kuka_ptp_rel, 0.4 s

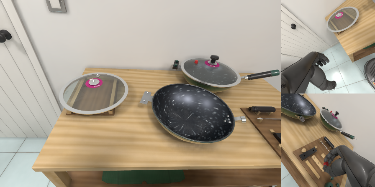R joints -53 52 114 69 85 -103 -52, 36 -756 113, 0 0 -100, 99 -16 0, 9, tips 15 35 125, 24 58 125, 7 59 126, -10 41 60, -21 40 54. L joints 96 55 -52 113 90 -107 36, 418 233 205, -24 9 -97, -91 33 26, 67, tips 15 -6 124, 21 -88 126, 4 -87 125, -12 -88 122, -27 -87 110. Torso joints 206. Base. Head -30 33. Camera 131 -51 461, 65 -42 -64, -50 -87 6

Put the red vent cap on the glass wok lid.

R: PTP_REL {A1 -0.03, A2 0.12, A3 -0.05, A4 -0.52, A5 -0.04, A6 0.07, A7 -0.34}
R: GRIP(0.0)
L: PTP_REL {A1 0.17, A2 -0.21, A3 -0.03, A4 0.12, A5 0.02, A6 -0.16, A7 0.31}
L: GRIP(66.6)
SET_base({forward 0.1, left 0.4, turn_left 0.01})
